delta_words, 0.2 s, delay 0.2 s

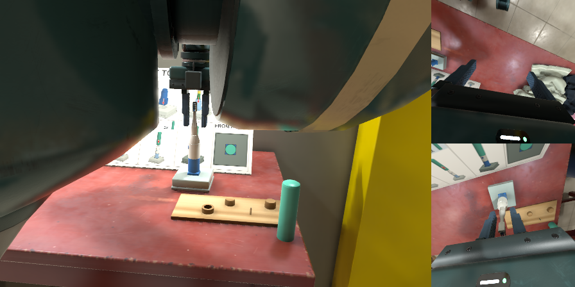R -42 143 672, -1 100 0, 99 0 -10, 30. L -394 7 474, 0 100 0, -100 0 -6, 110. Base. Camera 301, 1 28 96, 100 -3 0

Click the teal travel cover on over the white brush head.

R right 12 up 79 near 15 ccw 1 tipright 1 open 30 L right 0 B500500500
